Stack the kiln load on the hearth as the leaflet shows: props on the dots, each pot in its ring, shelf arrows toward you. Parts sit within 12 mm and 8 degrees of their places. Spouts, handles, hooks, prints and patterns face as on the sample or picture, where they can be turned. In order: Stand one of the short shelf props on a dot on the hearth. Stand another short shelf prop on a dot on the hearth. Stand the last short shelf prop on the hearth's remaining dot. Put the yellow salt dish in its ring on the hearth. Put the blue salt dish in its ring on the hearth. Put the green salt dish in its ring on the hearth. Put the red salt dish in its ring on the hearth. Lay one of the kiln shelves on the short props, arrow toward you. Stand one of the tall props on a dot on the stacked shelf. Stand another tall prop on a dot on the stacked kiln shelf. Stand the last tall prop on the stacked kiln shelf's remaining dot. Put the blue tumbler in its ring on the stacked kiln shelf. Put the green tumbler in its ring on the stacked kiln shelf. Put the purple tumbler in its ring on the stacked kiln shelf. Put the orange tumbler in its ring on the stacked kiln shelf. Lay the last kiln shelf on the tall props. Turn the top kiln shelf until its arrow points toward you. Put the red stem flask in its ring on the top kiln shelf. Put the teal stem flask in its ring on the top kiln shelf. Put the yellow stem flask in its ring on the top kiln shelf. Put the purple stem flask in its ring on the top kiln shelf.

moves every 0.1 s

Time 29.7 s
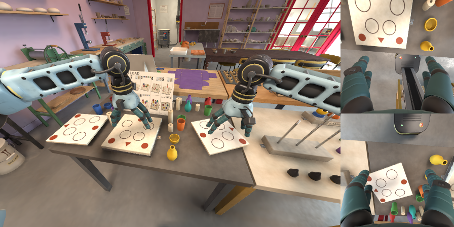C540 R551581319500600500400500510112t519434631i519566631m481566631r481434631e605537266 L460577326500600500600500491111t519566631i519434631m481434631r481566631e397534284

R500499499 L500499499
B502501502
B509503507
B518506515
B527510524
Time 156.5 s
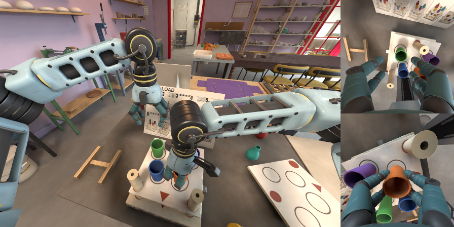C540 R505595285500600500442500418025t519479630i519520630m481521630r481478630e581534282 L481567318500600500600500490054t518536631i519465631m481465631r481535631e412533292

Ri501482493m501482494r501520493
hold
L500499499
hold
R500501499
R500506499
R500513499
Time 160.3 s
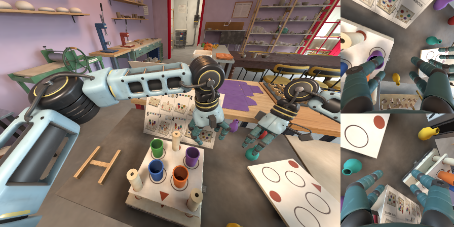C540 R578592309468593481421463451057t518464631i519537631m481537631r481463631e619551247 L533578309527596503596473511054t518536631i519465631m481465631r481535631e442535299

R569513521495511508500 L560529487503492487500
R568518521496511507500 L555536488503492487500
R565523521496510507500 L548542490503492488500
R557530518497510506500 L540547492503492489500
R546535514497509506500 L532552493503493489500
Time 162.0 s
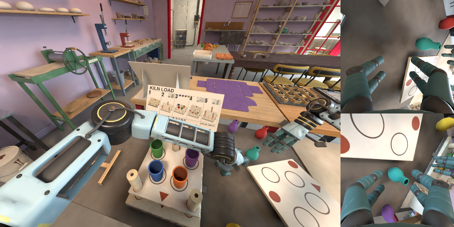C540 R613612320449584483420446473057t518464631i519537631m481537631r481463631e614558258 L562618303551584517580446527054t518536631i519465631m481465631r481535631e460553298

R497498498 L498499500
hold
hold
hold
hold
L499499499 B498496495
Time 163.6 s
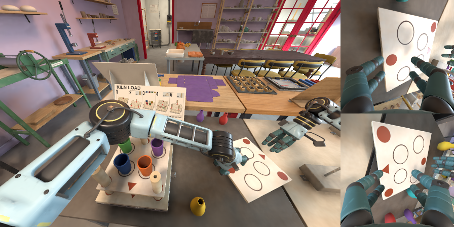C540 R613612320449584483420446473057t518464631i519537631m481537631r481463631e615558257 L562617303551584517580446527054t518536631i519465631m481465631r481535631e460553298

hold
hold
hold
hold
hold
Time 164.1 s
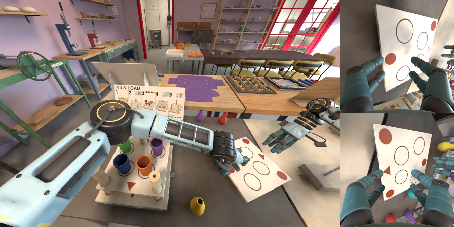C540 R613612320449584483420446473057t518464631i519537631m481537631r481463631e614558258 L562617303551584517580446527054t518536631i519465631m481465631r481535631e459553298

hold
R499501498
R498508499
R496518500 L498501499
R496527500 L498510500
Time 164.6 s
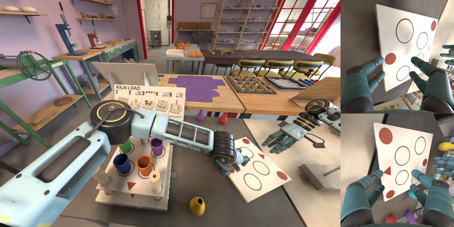C540 R612614320449584483420446473057t518464631i519537631m481537631r481463631e614559258 L562617303551584517580446527054t518536631i519465631m481465631r481535631e459553299

R497533499 L497520500
R498534499 L498528500
R498532499t500501500i500499500m500499500r500501500 L499531499
R497526498t500504500i500493500m500493500r500507500 L500527500
R495520497t500501500i500499500m500499500r500501500 L502522500
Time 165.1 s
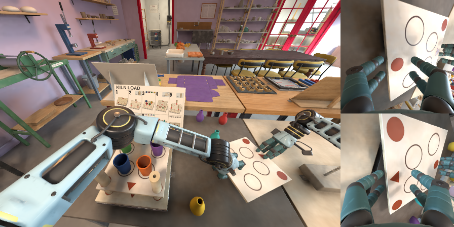C540 R612627320448584483421446473055t518465631i519536631m481535631r481464631e612564260 L562627304551584517580446527054t518536631i519465631m481465631r481535631e461558298

R491513496i500499500r500501500 L507514502
R487508495m500502500 L510508502
R488503495i500501500m500501500 L509503502
hold
hold
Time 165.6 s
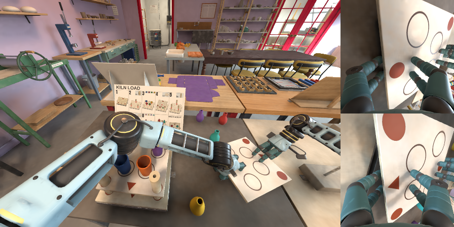C540 R608631319449584483420446473054t518465631i519535631m481535631r481466631e613565258 L565631305551584517580446527054t518536631i519465631m481465631r481535631e464561297

hold
R499499499
hold
R497499498 L502499500
R493499497 L505499501
R491496496 L507496502
R492491496 L505492501
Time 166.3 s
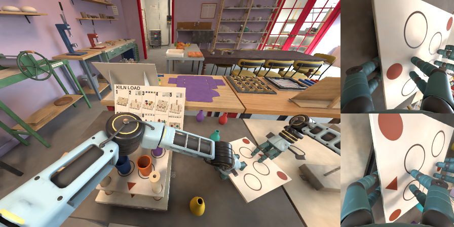C540 R607631319449584483420446473054t518464631i519535631m481535631r481465631e614564257 L566631305551584517580446527054t518536631i519465631m481465631r481535631e465561296

R494482497 L503483501
R495472497500501500500i500499500m500499500r500502500 L500472500500501499500i500503500
R495460496500502500500t500507500i500492499m500492499r500510499 L497460500500502499500i500506500m500505500
R492451495500503500500t500513498i500483497m500483497r500520497 L494451500500503500500i500508500m500507500
R489446495500503500500t500520497i500476494m500476494r500529494 L490446500500504500500i500509500m500508500
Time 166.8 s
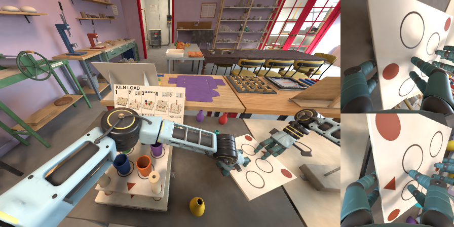C540 R606621318448584484420446475048t518464631i519528630m481528630r481464631e616561252 L566621305552584516580446526060t518536631i519459631m481459631r481535631e463557297

R484444495500504500500t500515498i500485496m500485496r500522496 L486444501500504500500i500510500m500510500
R477445494500504500500t500507500i500498500m500497500r500512499 L481445501500505500500i500512500m500511500
R471448494500504500500t500502500i500503501m500502501r500506499 L475447501500505500500i500513499m500513500
R463453493501504499500t500501500i500506502m500505502r500503500 L468451500500505500500i500514499m500514500e467477505
R457458493501504499500t500499500i500508502m500507502r500502500 L461456500500505500500i500515499m500515499e462478504
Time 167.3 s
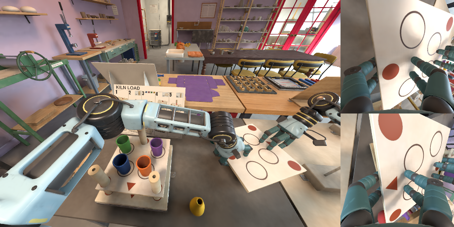C540 R598601316447584487419446480040t518467631i519523629m481523629r481467631e619555247 L558602306552584513582446521059t518536631i519460631m481460631r481535631e452547299

R451465492500504500500i500507501m500508501r500501500 L456464500500505500500i500515499m500515499e457482503
R447472492500504500500t500501500i500505501r500502500 L451472500500505500500i500515499e453490502
R444478492500504501500i500504500m500505500r500503500 L448478500500505500500m500513499
R442483491500504500500i500503500e500494498 L446482500500505500500i500513499m500512499
R441484491500505501500t500507500i500498500m500498500r500510500e499494502 L445484499500505500500
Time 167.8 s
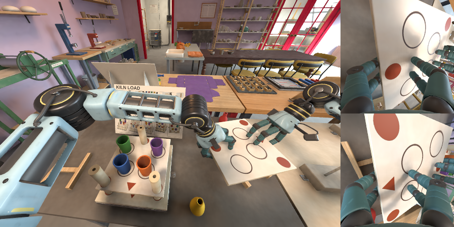C540 R580591314447584490417446485055t518460631i519531631m481531630r481460631e620553244 L539591307553584510582446516054t518536631i519465631m481466631r481535631e433543300

R441485491500505501500t500512500i500492499m500491499r500516499e498493504 L445485499500505500500m500511499
R441486491500505501500t500517499i500484497m500484497r500524497 L446486499500505500500
R441487491500504501500t500517498i500485496m500485496r500525496 L446486499500505500500m500510499
R440487491500504500500t500511499i500495499m500495499r500516498 L447486499500506500500
R439487491501504500500t500506500i500502501m500501501r500510499 L447486499500506500500
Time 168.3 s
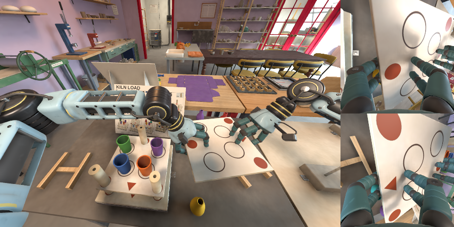C540 R559586312446584494417446491040t518465631i519522629m481522629r481466631e619551246 L517586307554584507583445510054t518536631i519465631m481465631r481535631e411544295

R439487490501505500500t500504499i500505501m500505501r500507499 L447486499500505501500i500512498
R439487490501505500500t500503500i500507502m500507502r500505500 L447486499500505501500
R439487490500505500500t500503500i500508501m500507501r500504500 L447487499500505501500
R440487491500504500500t500503500m500506501r500504500 L446487499500506500500e461504468
R440487491500504500500t500504500i500504500r500504500 L446487499500506500500
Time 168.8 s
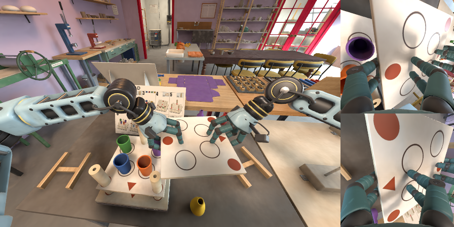C540 R537582309446584498416446496052t518461631i519529631m481529631r481461631e616548253 L495582307554584503584446504053t518536631i519466631m481465631r481535631e393547284

R440487491500504500500t500506500i500501500m500501500r500507500 L446487499500505500500
R441487491501505501500t500510499i500494499m500494499r500514499 L447487498500505500500
R441486491501505501500t500515498i500488497m500488497r500521497e474481529 L447487498500505500500i500510499m500510498
R441486492501505501500t500518498i500484496m500484496r500526496 L447487498500505501500
R441487492500504501500t500513498i500492498m500492498r500519497 L448487498500505501500
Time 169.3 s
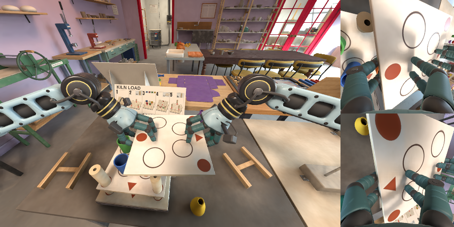C540 R515578307446584501416446501042t518465630i519523629m481523629r481465631e608542264 L473578308555584500584445499054t518536631i519465631m481465631r481535631e380550269

R440489491500504500500t500508500i500500501m500499501r500512499 L448488498500505501500
R440491491500504500500t500504500i500503501m500503501r500508499 L449489498500505500500m500511499
R442492492500504500500t500503501i500505502m500505502r500505500 L451492498500505500500
R446495492500504500500t500502500i500506501m500506501r500504500 L454495497500505500500
R456500493i500506501m500506501r500504500 L463500497m500512499
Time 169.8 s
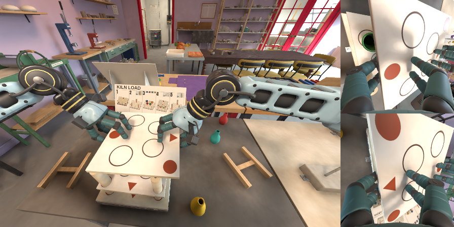C540 R493575304446584504416446506048t518462631i519526630m481527630r481462631e594535275 L452575308555584497583445494055t518536631i519464631m481464631r481535631e374553255

R468504495501503500500t500504500i500505501m500505501r500505500e474488512 L474504497500503501500
R480505496m500503500e483492507 L486505498i500512499
Rt500508499i500497499m500497499r500512499e490493503 L495503498
R495500498t500513499i500490498m500490498r500518498
Rt500517498i500484496m500484496r500524496 L503499497
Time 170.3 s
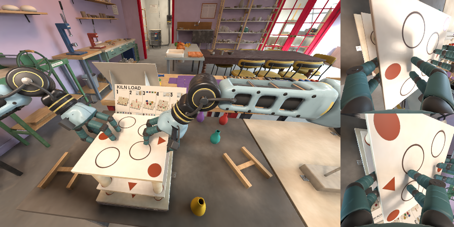C540 R486578303447584505416446508049t518462631i519527630m481527630r481462631e588532278 L444577308554584495583445492054t518536631i519465631m481465631r481535631e372554251

Rt500513499i500490498m500490498r500519498
Rt500508499i500498500m500498500r500513499
Rt500505500i500504501m500504501r500507500 L505499498m500511499
R498503499500500500500t500503500i500506501m500506501r500505500 L504503498i500512499
R499508499t500503500i500507501m500507501r500504500 L504508499500501500500
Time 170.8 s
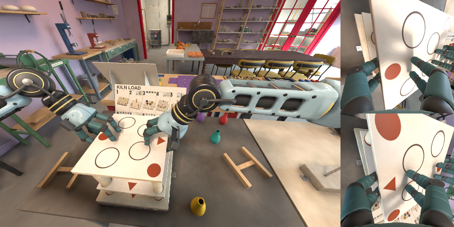C540 R485578304446584505416446508049t518462631i519527630m481527630r481462631e588532278 L444578308554584495584446492054t518536631i519465631m481465631r481535631e372554250

R499513499t500503500r500504500e497501502 L503513499i500512500m500511500
R500516499t500503500i500504501m500504501e498500501 L503516499
R500515499t500505500i500501500m500501500r500507500 L503516499m500509499
R500513499t500509499i500495499m500495499r500513499 L503514498i500509499m500508499
R500510499t500513499i500489498m500489498r500519498 L503511498m500507499
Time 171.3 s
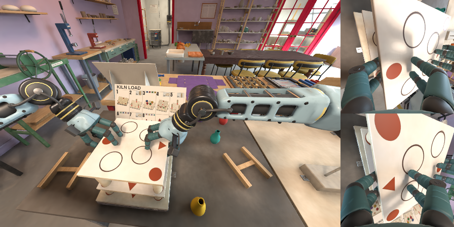C540 R486585304446584505416446508050t518462631i519528630m481528630r481461631e589533278 L444584308554584495583445492052t518536631i519467632m481468631r481535631e372555249

R500507499t500511499r500517498 L503508498t500505500i500503499m500501499r500505500
R500504499t500501500i500501500m500501500r500503500 L502505498i500502499m500500499
R501503499t500494500i500508501m500508501r500494500 L500503498i500502499m500500499r500504500
R504502498t500492500i500510501m500510501r500491500 L498501498i500502499m500501500
R507502498 L495501499i500501500m500500501
